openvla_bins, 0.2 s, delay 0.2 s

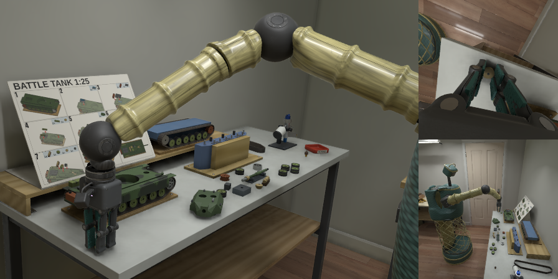R -245 225 951, -7 96 28, -83 -21 52, 21. Camera 512, 7 -96 -26

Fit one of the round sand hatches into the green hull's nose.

129 117 126 128 130 128 40
